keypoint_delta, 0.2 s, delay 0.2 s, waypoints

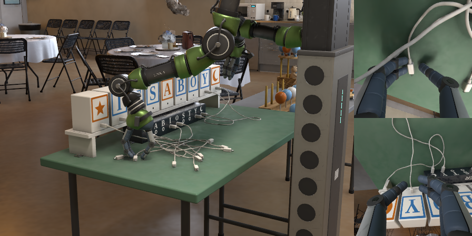R 230 336 2168, -22 97 13, -53 -1 -85, 22, tips 0 -20 146, 12 19 146, -12 19 147. L -135 509 1584, -9 99 -6, 97 8 -21, 22, tips 0 20 146, 12 -19 147, -12 -18 146. Base. Camera 1328, 0 24 97, 100 1 0

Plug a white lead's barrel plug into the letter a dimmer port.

R500500500498500496503500504t500500500i500500500 L500502503508499501499500499t500500500i500500500m500499500 B500500500
